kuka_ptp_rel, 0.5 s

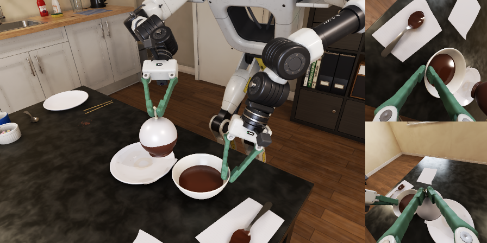R joints 97 6 -71 76 -28 -41 79, 783 131 226, 71 50 -50, 57 -82 0, 6. L joints 119 43 -111 82 -44 -6 162, 728 331 65, 39 -16 -91, 47 -81 35, 3. Torso joints 402. Camera 1183 607 567, -62 -58 -53, -66 75 -6

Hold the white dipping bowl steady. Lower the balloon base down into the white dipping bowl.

R: PTP_REL {A1 1.56, A2 -13.67, A3 -3.70, A4 -13.37, A5 5.24, A6 -0.57, A7 -1.26}
R: GRIP(0.0)
L: PTP_REL {A1 0.29, A2 0.10, A3 0.07, A4 0.20, A5 -0.23, A6 -0.01, A7 0.10}
L: GRIP(0.0)
SET_torso({t1 -2.0})
